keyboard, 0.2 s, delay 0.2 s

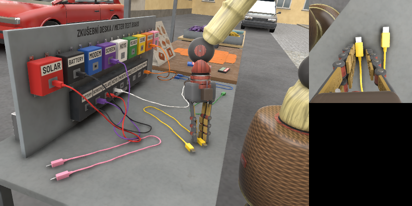R 185 410 711, 9 97 -21, -92 1 -39, 23. Base. Camera 435, 3 39 92, 100 -8 0

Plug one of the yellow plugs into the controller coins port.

> x11
